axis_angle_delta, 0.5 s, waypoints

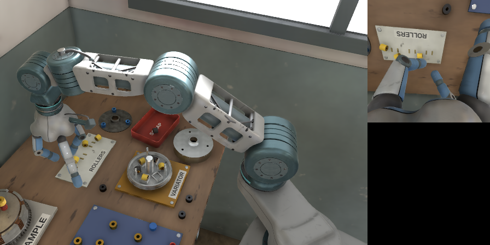R 682 84 66, 1 0 -100, 46 89 0, 22, tips 0 -20 158, 124 0 138, 0 21 157, -124 0 138. Camera 130 449 764, 34 -64 -69, -86 -52 5

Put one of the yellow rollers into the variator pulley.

position: 1.3 -6.6 2.2; rotation: 0.00 0.00 1.00 55.5; gripper: 2.1; thumb: 0.0 0.1 0.0; index: 0.0 0.0 -0.1; middle: 0.0 0.0 0.0; ring: 0.0 0.0 -0.1
